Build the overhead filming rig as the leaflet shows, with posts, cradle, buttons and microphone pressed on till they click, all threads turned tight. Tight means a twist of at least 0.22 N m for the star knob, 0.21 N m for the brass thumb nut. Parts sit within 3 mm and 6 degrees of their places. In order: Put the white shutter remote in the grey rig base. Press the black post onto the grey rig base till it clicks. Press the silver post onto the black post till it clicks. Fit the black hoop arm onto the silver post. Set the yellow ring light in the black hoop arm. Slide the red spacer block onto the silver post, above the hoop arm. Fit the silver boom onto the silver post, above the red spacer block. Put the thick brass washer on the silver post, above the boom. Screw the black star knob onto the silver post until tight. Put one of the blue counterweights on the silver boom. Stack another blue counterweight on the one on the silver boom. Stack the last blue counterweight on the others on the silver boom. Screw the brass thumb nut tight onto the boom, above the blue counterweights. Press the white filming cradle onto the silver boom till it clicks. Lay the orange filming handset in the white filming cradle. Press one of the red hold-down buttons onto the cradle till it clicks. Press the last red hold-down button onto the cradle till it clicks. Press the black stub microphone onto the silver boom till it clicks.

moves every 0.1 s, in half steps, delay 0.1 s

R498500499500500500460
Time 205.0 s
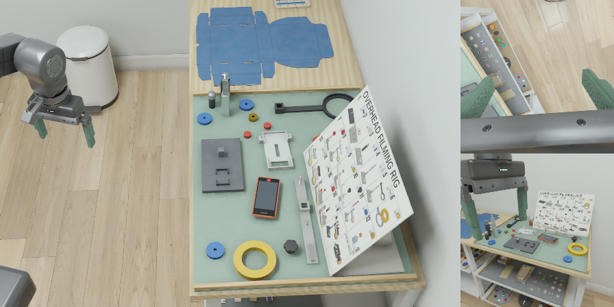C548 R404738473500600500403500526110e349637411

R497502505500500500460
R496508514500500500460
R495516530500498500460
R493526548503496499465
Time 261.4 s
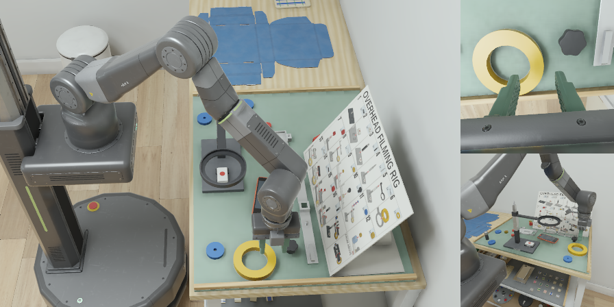C548 R524803437500600499600500503043e475681485

R497540505
R498548503
R498542503
R499528502
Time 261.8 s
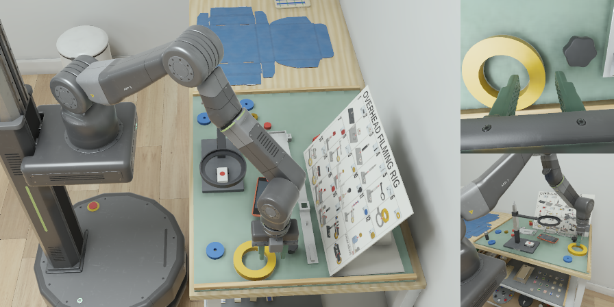C548 R523812438500600500600500503043e478685484

R499512502
R499502502
hold
hold
R497498501500500500473
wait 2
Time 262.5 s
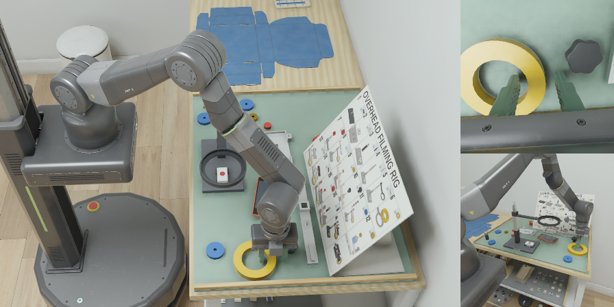C548 R523815438500600499600500503043e480688483

hold
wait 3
R499498502500500500495
hold
hold
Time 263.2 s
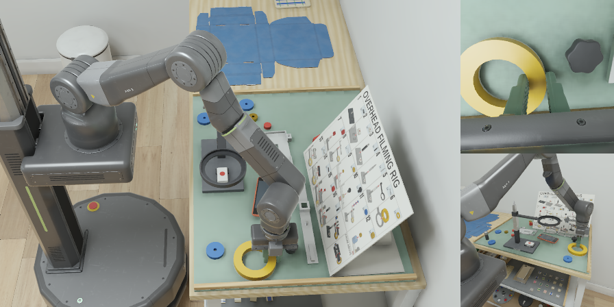C548 R523815438500600500600500503021e480688483

R499486502500500500490
R499468502
R498442503
R498420503
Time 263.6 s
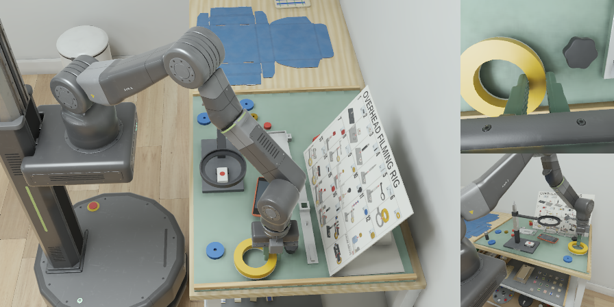C548 R524811438500600500600500503021e479686483

R497404505
R495398508
R492396512
R490396515503500499500
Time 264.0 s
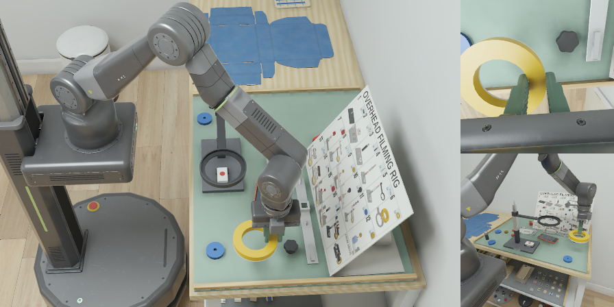C548 R523790439500600499600500503021e472674488

R487398523
R482402531
R477408542
R472414554502500501500
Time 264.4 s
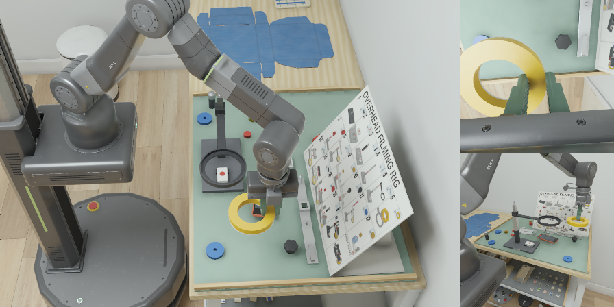C548 R520768444501600501600499503021e461662495

R466424566
R462438573
R455462583
R453486586502500501500
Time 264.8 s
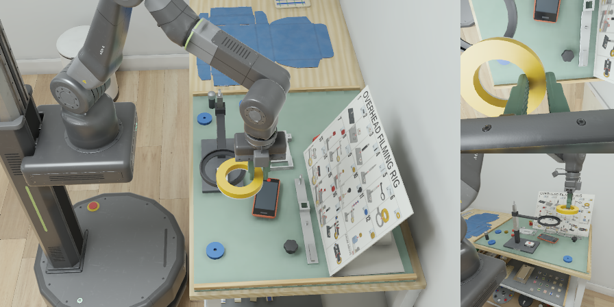C548 R513753459500600501600500503021e449651506

R456510581
R464528570
R476532544
R490526520
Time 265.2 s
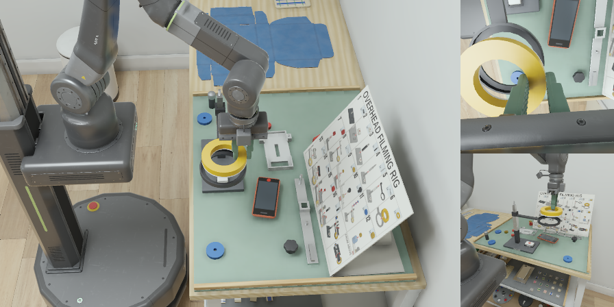C548 R504757475500600502600500503021e440645515

R497514505
hold
hold
hold
R497502501503500499500
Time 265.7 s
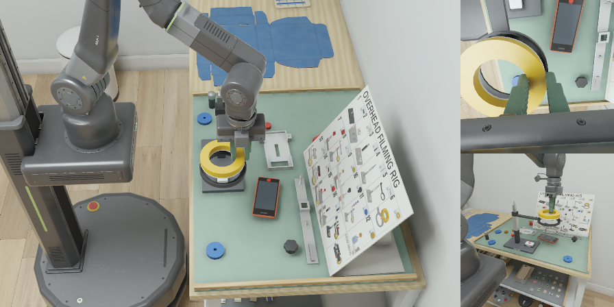C548 R504760477500600502600500503021e441645515

R497508501507500500500
R499512502510500499500
R499512502512500500500
R499514502
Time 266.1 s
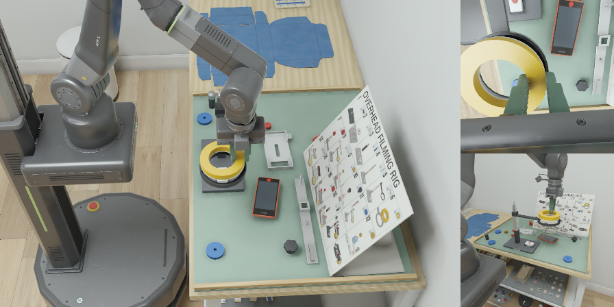C548 R504761477500600507600500503021e442646513

R499514502
R499510502
R498504499
R497502498
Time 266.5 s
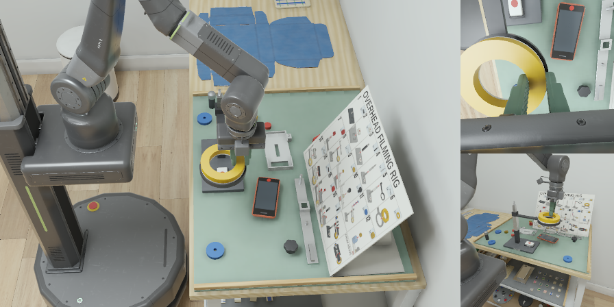C548 R504764477500600510600500503021e445647512

R498502496
R498502499497500501500
R499504502493498500500
R498508503488498500500
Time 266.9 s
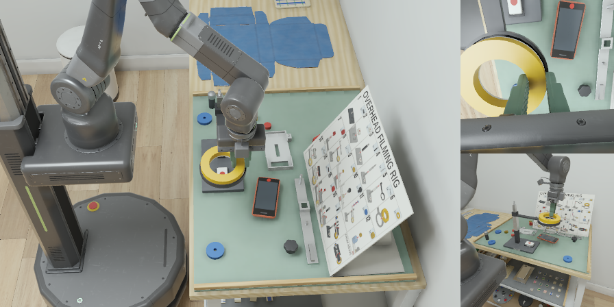C548 R504765476500600509600500503021e445648511

R499508502488500500500
R498504503
R497502505498500499500
hold
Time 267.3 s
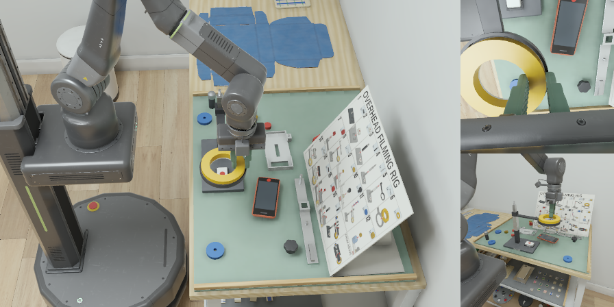C548 R504767476500600502600500504021e445647513

hold
hold
R497502501500500500517
hold
hold
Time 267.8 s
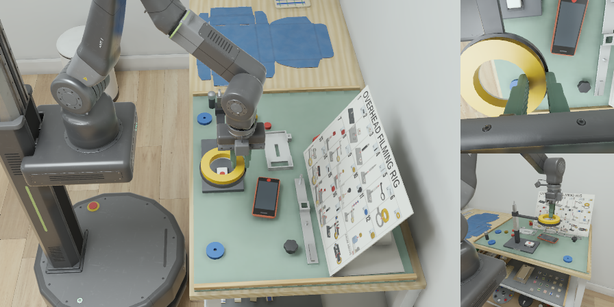C548 R504767476500600502600500504023e445647513

hold
R499492502
R499480502
R505468508500500500510
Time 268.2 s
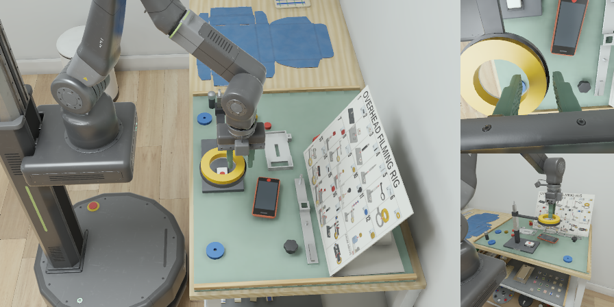C548 R504766476500600502600500504038e445647513

R516458520
R533464538498496499500
R552480560496490499500
R566494572496486499500
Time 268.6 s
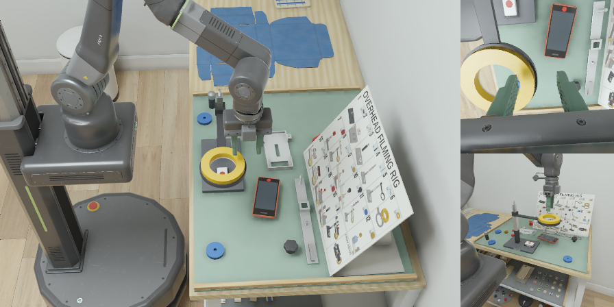C548 R509759482500600501600500506048e443646516

R571502575494484498500
R569508574494482498500
R567514573494480498500
R566520572492480497500
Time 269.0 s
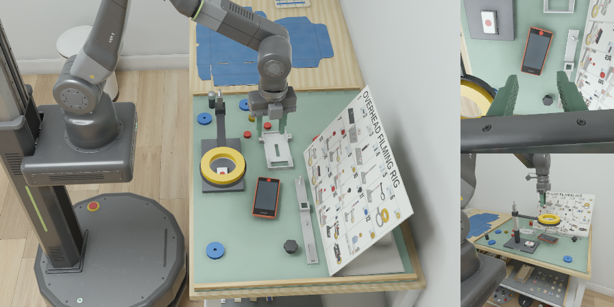C548 R525760499500600496598500519048e450649523

R564526570493480496500
R565534569493480496500
R564540566493478496500
R560546565495478497500
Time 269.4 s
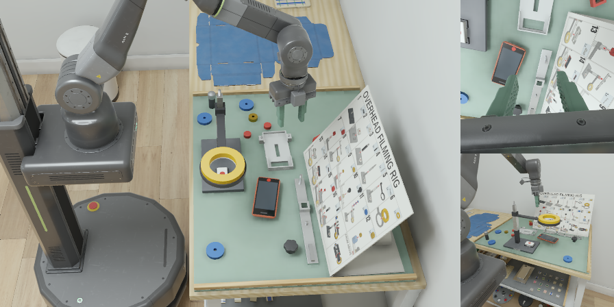C548 R540767514503600491594500534048e461655531

R558550562495480497500
R557554559493480496500
R555558558493480496500
R554562557494482494500
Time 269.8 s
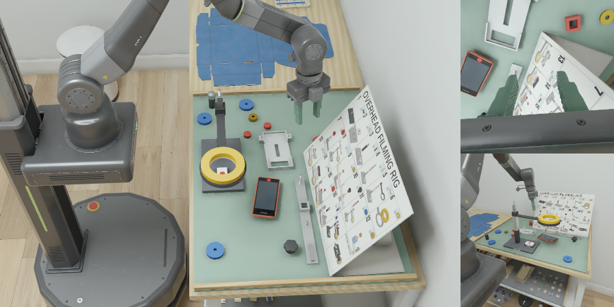C548 R553778528507599487587500549048e473665540

R552568553496482495500
R543570545498486496500
R532572535498490496500
R521560523
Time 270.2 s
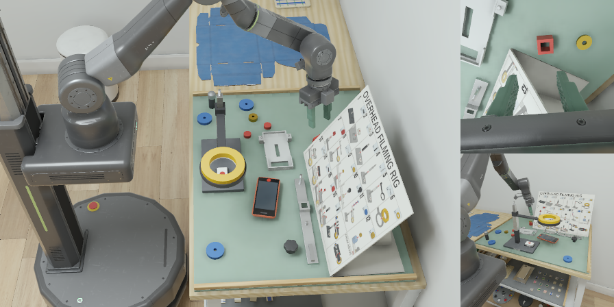C548 R564794538511598484581500558048e484678547

R510542511
R502522501500498500500
hold
hold
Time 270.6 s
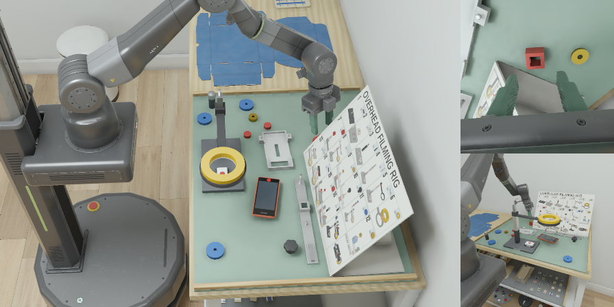C548 R566802541512598484580500560048e488686550

hold
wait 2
R498500496
hold
hold
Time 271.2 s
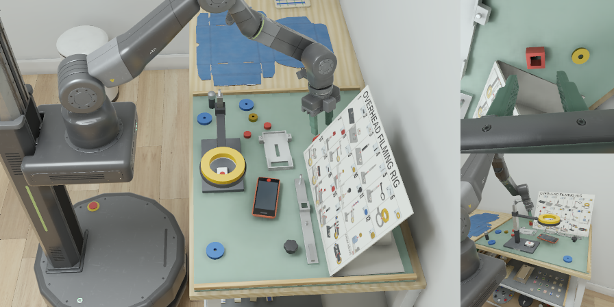C548 R566802540512598484580500560048e488686550

hold
R498506499
R498516499501502498500
R497532498499506497500
R497544498498506499500
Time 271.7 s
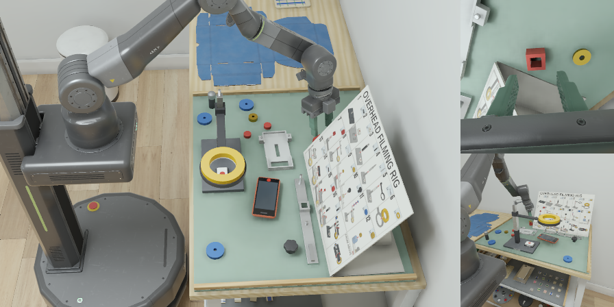C548 R566804540512598485580499560048e489687550

R498544499500504500500
R498536499
R498526499
R497520501
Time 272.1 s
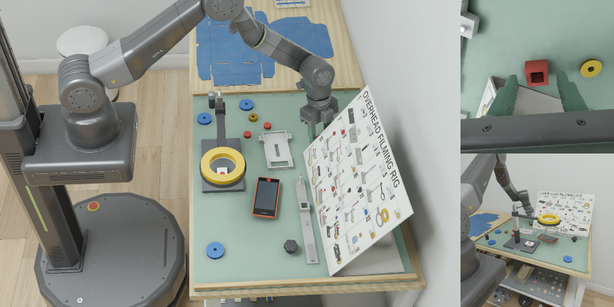C548 R566814540512598484582500557048e492692551

hold
R498502499
hold
hold
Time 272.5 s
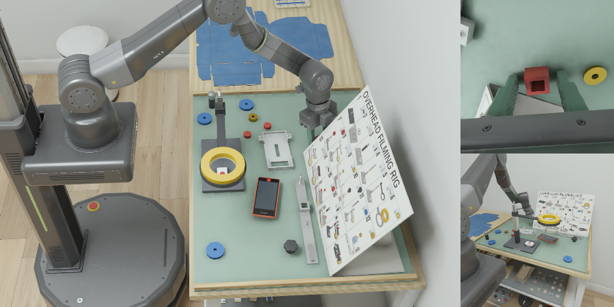C548 R566817540512598484582499557048e493694551

R500498500500500500460
R498498499500500500460
R498498499500500500460
R498498499500500500460
hold
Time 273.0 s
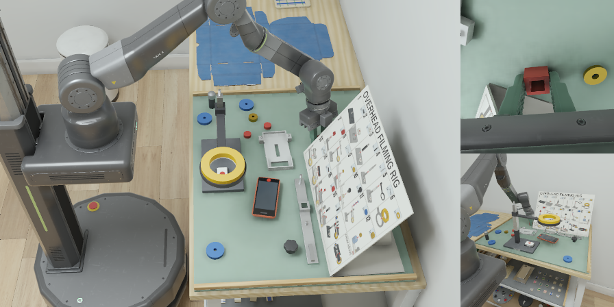C548 R566817540512598484582500557027e493694551

hold
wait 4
R497486501
R497470501
R496448499500508500500
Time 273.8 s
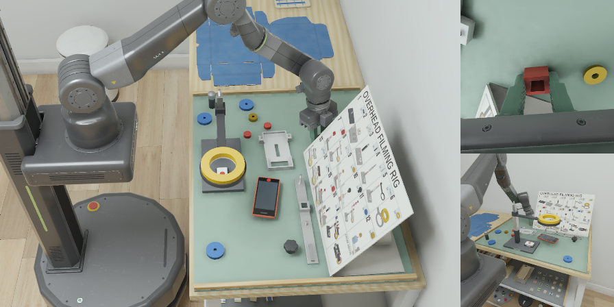C548 R566816540512598484582500557027e493694551

R494430498500516500500
R486424496500524500500
R474428492500532500500
R464434493500534500500
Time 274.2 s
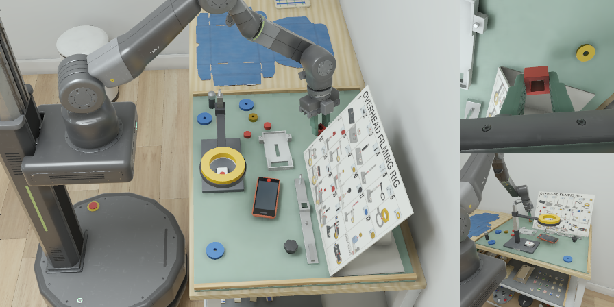C548 R565802540510598482588499548027e488685550

R458438492500534500500
R452442490500536500500
R446444488500536500500
R438444488500532500500
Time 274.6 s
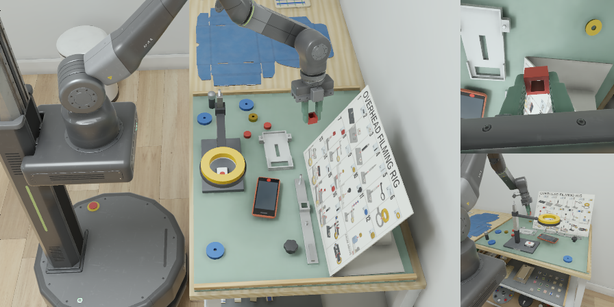C548 R556788538505598480597499522027e480674549

R431444488500526500500
R425440487500516500500
R422438485
R420438484
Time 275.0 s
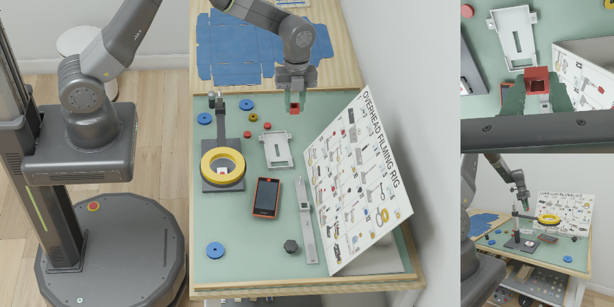C548 R541776536502598480600498503027e467662546

R420438484
R420438484
R420438484
R422438485
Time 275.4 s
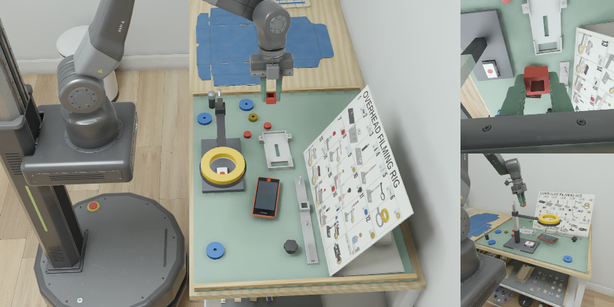C548 R524762532502598480600498503027e449649542

R421438486
R419440485
R420442484
R423450483
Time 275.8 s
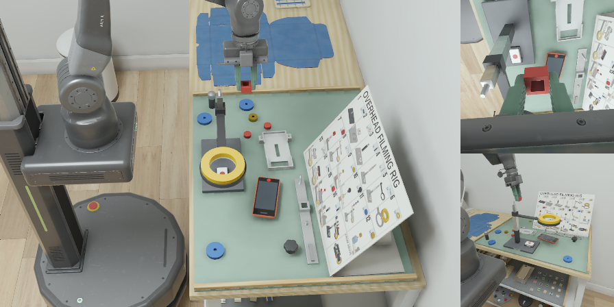C548 R506749529502598480600498503027e429640537

R431462486
R451482492
R472500496
R489504498
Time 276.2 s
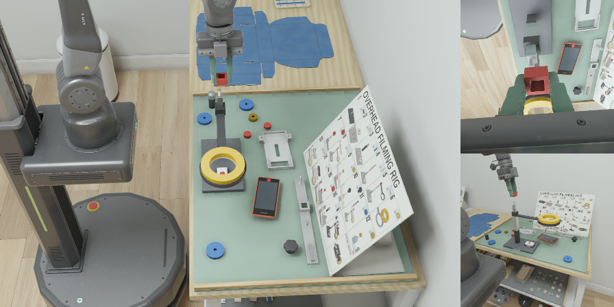C548 R492741526502598480600498503027e412637533

hold
R500500500
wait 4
R500500500
hold
hold
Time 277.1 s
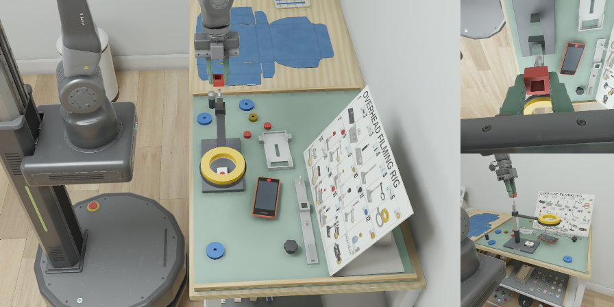C548 R491742526502598480600499503027e411637532

R502508501
R503518499501500503500
R503524499
R500528500
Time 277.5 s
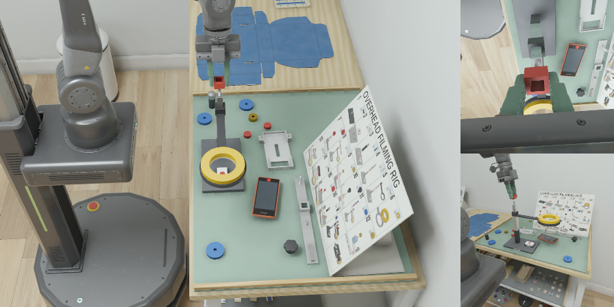C548 R491744526501598480600500503027e413637533

R498528499
R498524499
R500522500
R500518500
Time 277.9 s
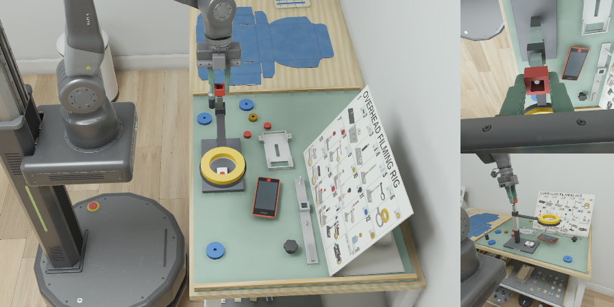C548 R491750526500598480600500503027e417638534

R500514500500498500500
R498512499
hold
hold
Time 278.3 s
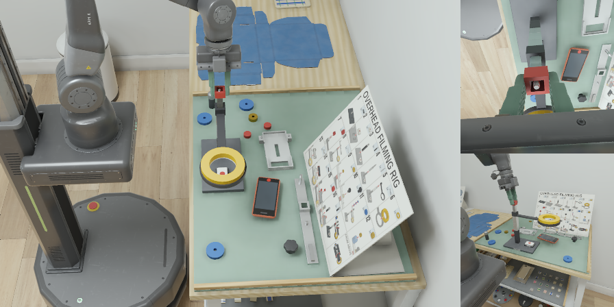C548 R491752526501598480600500504027e419638534

R498504499
R497498501
R498496499
hold
hold
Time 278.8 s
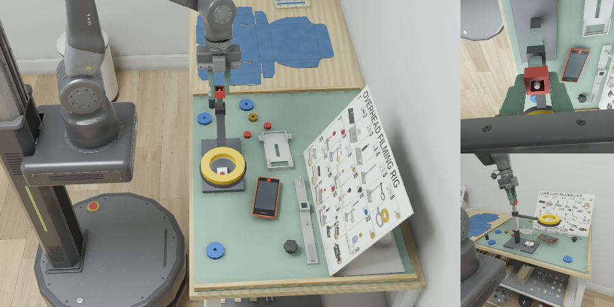C548 R491752526501598480600500504027e418638534

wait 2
R497500501500502500500
R497502501
R498506499
R500508500
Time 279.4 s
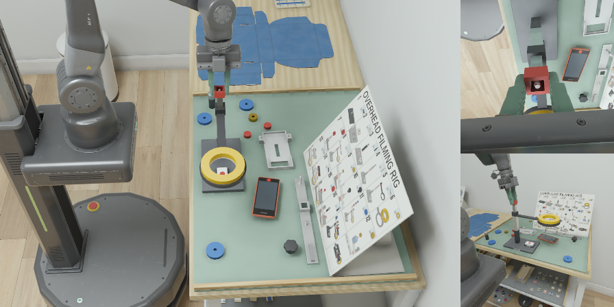C548 R491752526500598480600500503027e418638534

R500510500
R498510499500500500500
hold
hold
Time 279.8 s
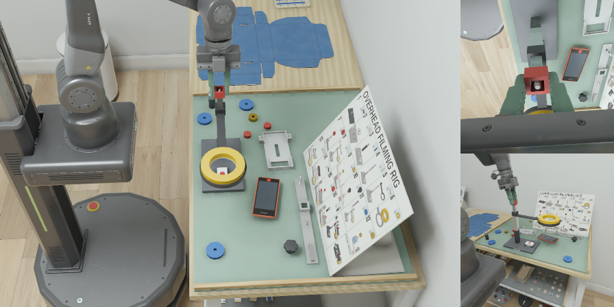C548 R491752526501598479600500503027e419638534

R500502500
R500496500
hold
R498496499
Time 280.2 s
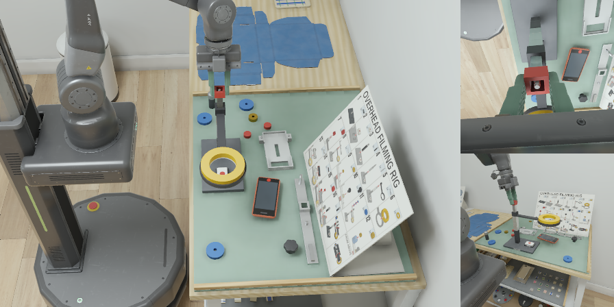C548 R491752526501598480600500503027e418638534

hold
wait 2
R499500497
R499504497
R500506500
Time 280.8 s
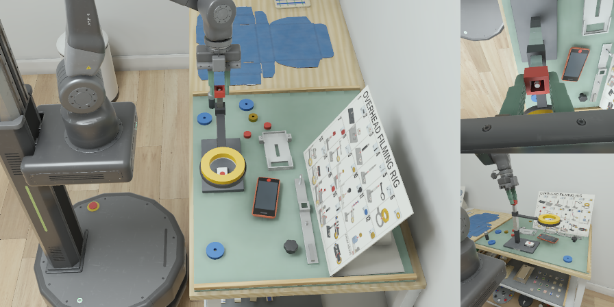C548 R491751526501598480600500503027e418638534

R500508500
R498508499
hold
hold
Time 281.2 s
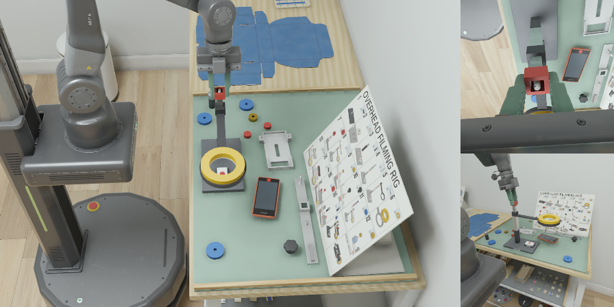C548 R491753525500598480600500503027e419638534

R499500502
hold
hold
hold
R500508500
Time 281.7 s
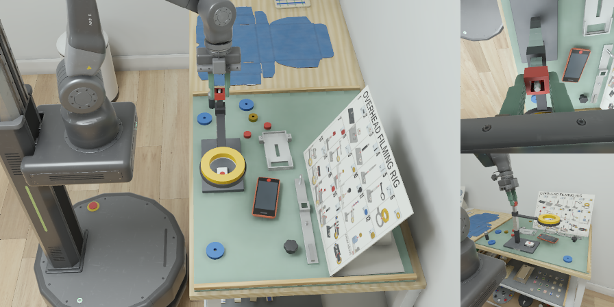C548 R491753526500598480600500503027e419638535

R500520500
R500530500
R499534502
R497528501
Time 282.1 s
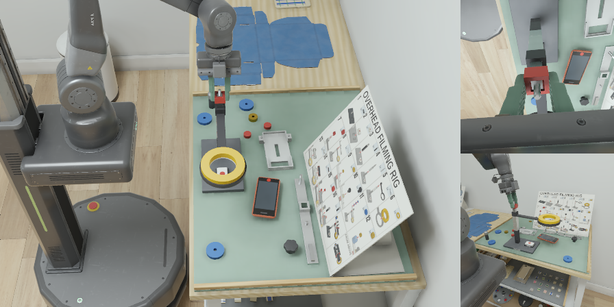C548 R491757526500598480600500503027e422639535

R498516499
R500508500
hold
hold
